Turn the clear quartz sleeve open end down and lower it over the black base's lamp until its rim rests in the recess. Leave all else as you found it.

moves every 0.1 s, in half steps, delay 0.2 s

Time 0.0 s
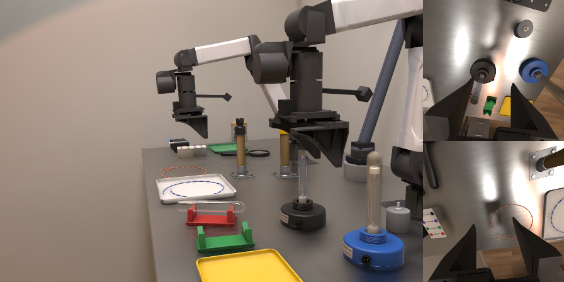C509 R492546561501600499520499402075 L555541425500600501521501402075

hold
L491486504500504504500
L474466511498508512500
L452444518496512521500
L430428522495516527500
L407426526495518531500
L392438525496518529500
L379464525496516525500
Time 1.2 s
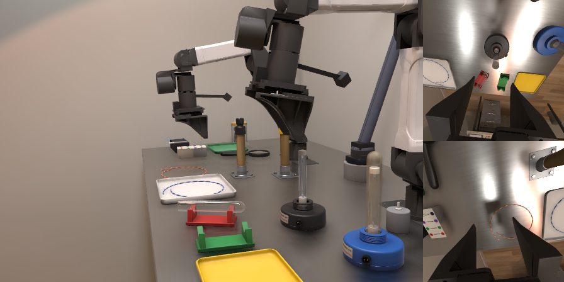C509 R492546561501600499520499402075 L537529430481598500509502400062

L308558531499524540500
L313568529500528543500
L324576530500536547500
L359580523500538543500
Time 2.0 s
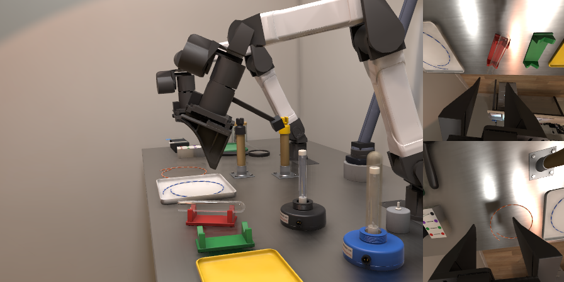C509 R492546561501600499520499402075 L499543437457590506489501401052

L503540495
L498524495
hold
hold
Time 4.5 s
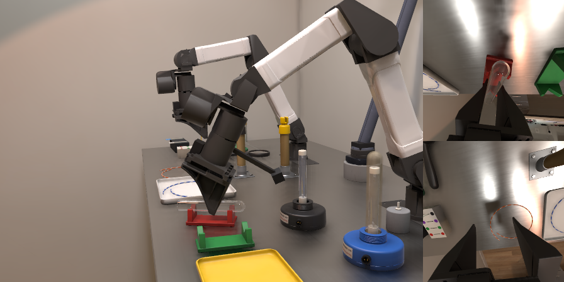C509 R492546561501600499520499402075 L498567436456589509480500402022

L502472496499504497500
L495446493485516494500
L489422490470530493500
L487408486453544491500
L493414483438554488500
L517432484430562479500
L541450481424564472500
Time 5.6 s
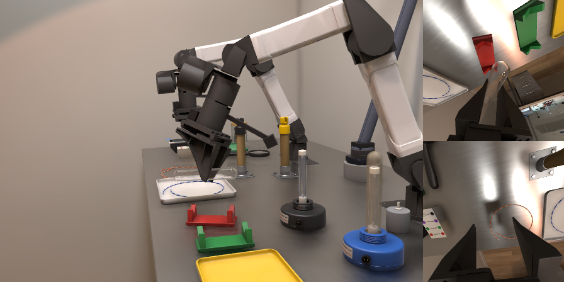C509 R492546561501600499520499402075 L497550435459591492451471418022

L571394463419566478500
L581384461418566480500
L589388459417564477500
L588396460415564476500
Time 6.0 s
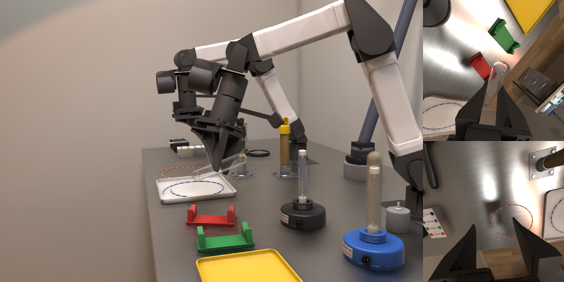C509 R492546561501600499520499402075 L504543434465590474428456446022

L584398465416564474500
L577398470416564474500
L571396476416564474500
L567398483416564474500
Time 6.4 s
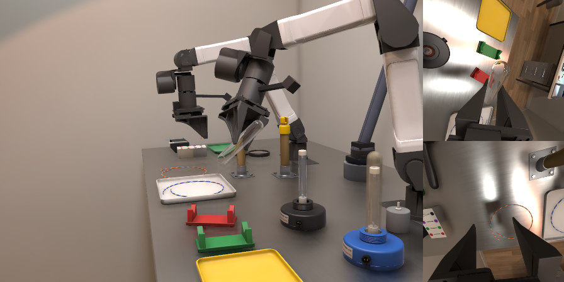C509 R492546561501600499520499402075 L515531431461582457415450483022

L566402487415564473500
L566410490414562471500
L569420489414562471500
L573432491413560472500
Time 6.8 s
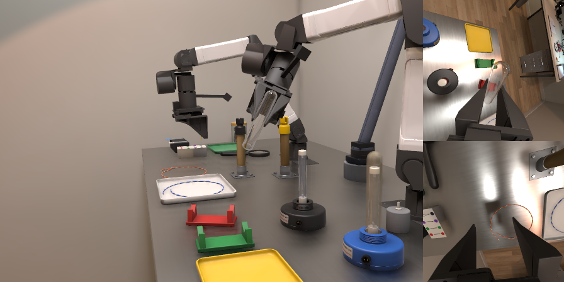C509 R492546561501600499520499402075 L523519430454570445412458521022

L572450488419556473500
L569468489426548477500
L558486488439540482500
L547500488451530486500
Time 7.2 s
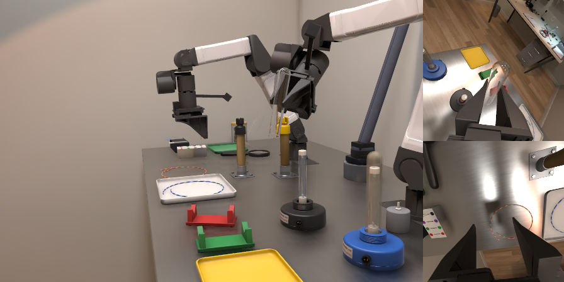C509 R492546561501600499520499402075 L532511430444556439419478554022

L532506490
L520506492474512493500
L512502495
hold
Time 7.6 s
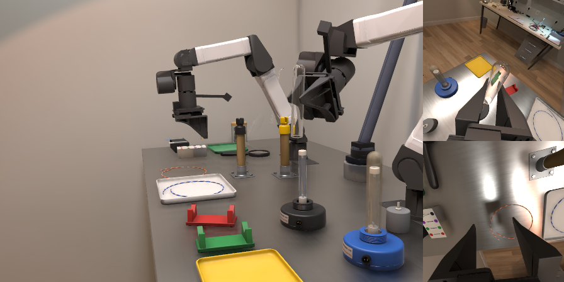C509 R492546561501600499520499402075 L540511429438548438428496569022

hold
hold
hold
hold
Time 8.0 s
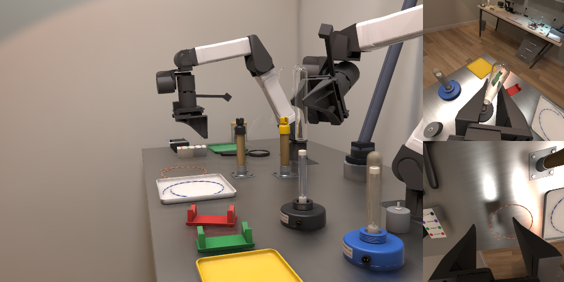C509 R492546561501600499520499402075 L541512428437546437430501571022

hold
L505504496498502504500
L505514496503500508500
L505520494504500509500
L505522494
L504518497
L502512496
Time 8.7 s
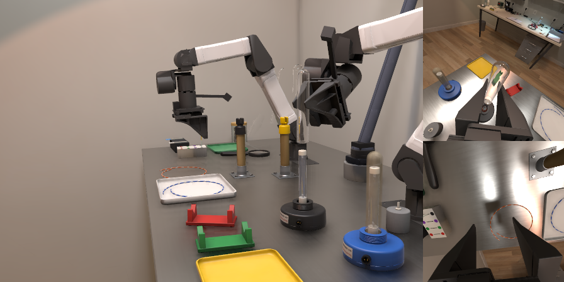C509 R492546561501600499520499402075 L542514428437546437430500571022

L501508498
hold
hold
hold
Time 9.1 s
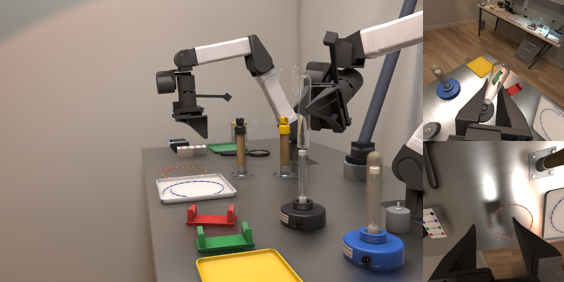C509 R492546561501600499520499402075 L542516427436546438429498571022

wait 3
L500504500496500498500
L499510502495500497500
L496516503492500494500
L495520506491500491500
L492524507488500489500
L492526507488500489500
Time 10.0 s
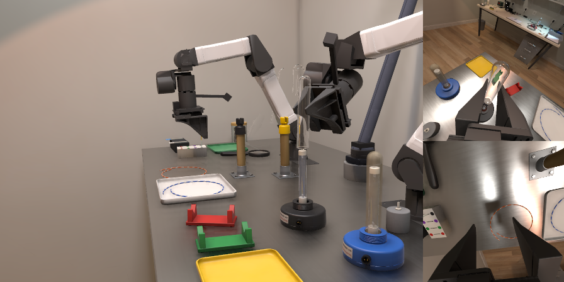C509 R492546561501600499520499402075 L542516428436546438430498571022

hold
hold
hold
hold
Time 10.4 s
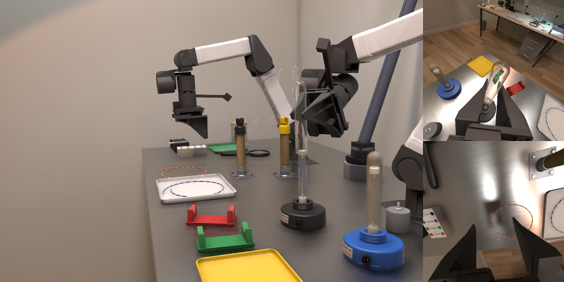C509 R492546561501600499520499402075 L540519429438546436430504571022

L500506500
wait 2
L498512504503500506500
L495518506510500512500
L496534507512500515500
L496550507512502515500
L499564506
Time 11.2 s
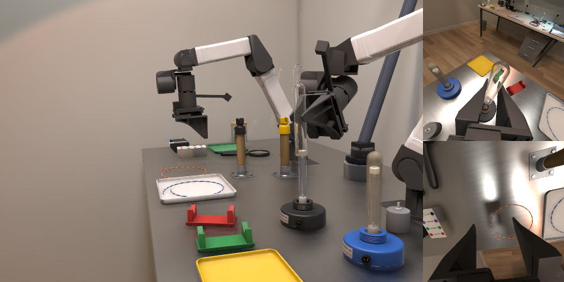C509 R492546561501600499520499402075 L540520429438546436430504571022

L497574505
L497578505
L498578504505502507500
L498574504503502504500
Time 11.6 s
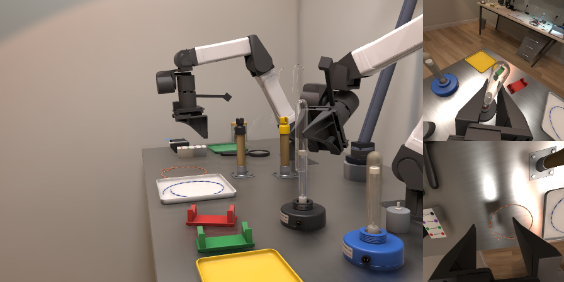C509 R492546561501600499520499402075 L541529429437546437430500571022

L498570504499502502500
L498560504498502499500
L501548503
L501536503498502499500
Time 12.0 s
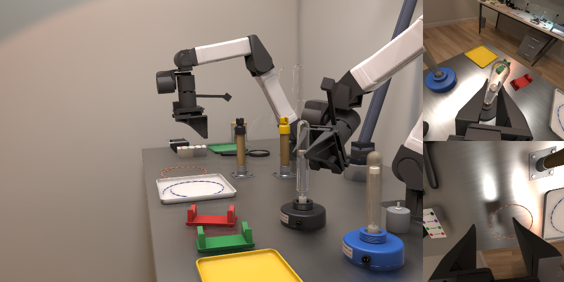C509 R492546561501600499520499402075 L541538428437546438430500571022

L501526503
hold
hold
hold
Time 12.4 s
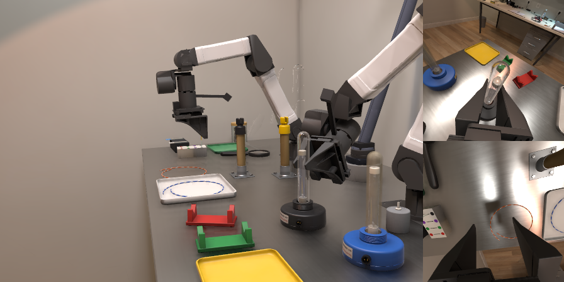C509 R492546561501600499520499402075 L542543428437546437430501571022

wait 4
L501516503500502500500
L502522505502502501500
L503528504500502500500
L503530504
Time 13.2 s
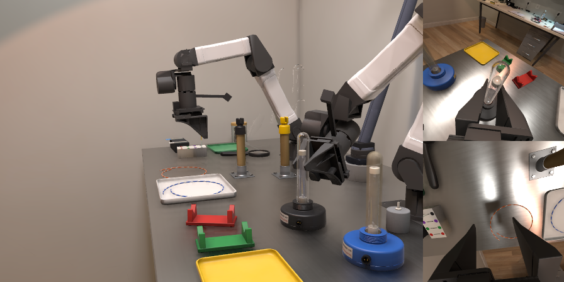C509 R492546561501600499520499402075 L541543428436545438430500571022

L504524502500500500500
L502518501500500500500
hold
hold
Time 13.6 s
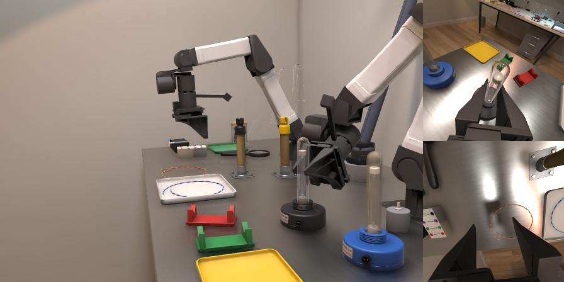C509 R492546561501600499520499402075 L542546429436545437430501572022

hold
L504514502503500499539
hold
hold
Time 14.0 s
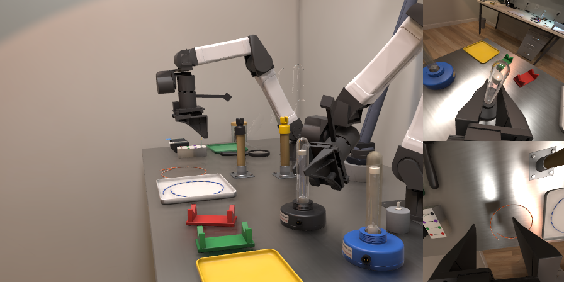C509 R492546561501600499520499402075 L541546429436544437430501571022

hold
hold
hold
L511500506500504496500
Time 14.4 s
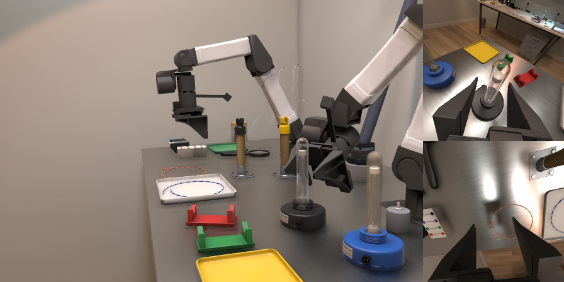C509 R492546561501600499520499402075 L541546429436545437430501571061

L527482514498512495500
L542454524496520491500
L557416530496526487500
L553382532498530490500
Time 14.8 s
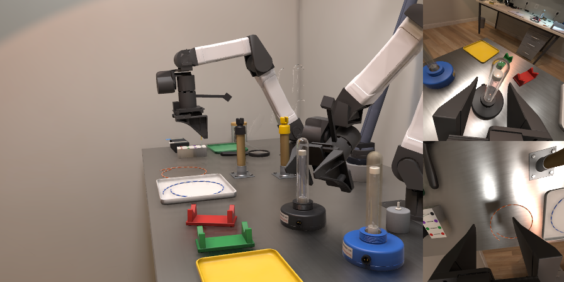C509 R492546561501600499520499402075 L542546430435545438432501573061

L541358535503530499500
L531362523505528507500
L526382511507524513500
L519408503507520513500
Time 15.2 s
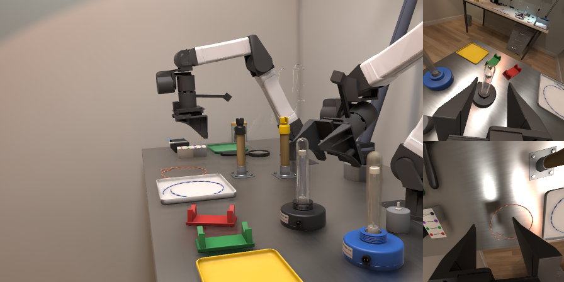C509 R492546561501600499520499402075 L547531437426546451444498583061

L513428500506516514500
L508444502504512513500
hold
hold
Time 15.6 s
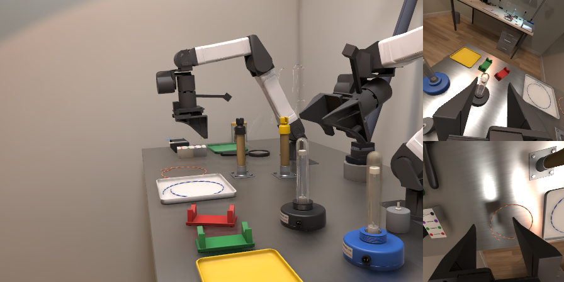C509 R492546561501600499520499402075 L550520438420545461452490587061

L499478502
hold
hold
hold
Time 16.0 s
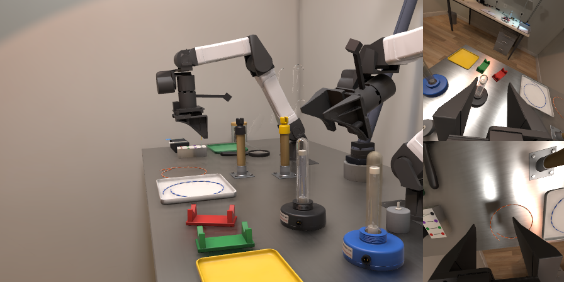C509 R492546561501600499520499402075 L550518438418543463454489588061

hold
hold
hold
hold
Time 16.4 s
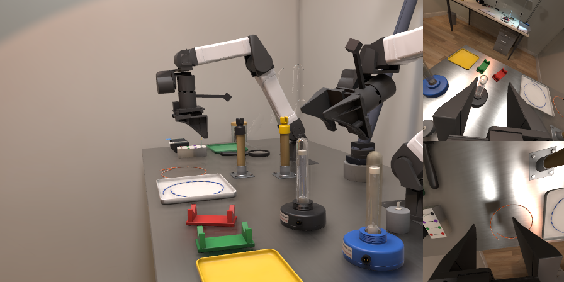C509 R492546561501600499520499402075 L550518438418543463454489588061

hold
hold
hold
hold
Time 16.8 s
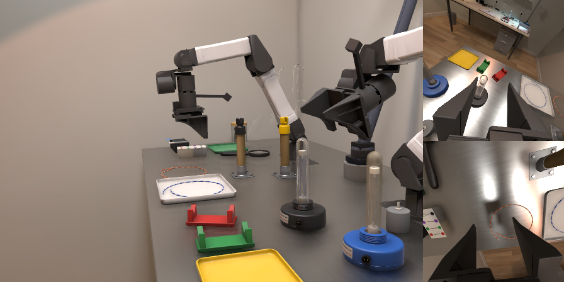C509 R492546561501600499520499402075 L550518438418543463454489588061

done
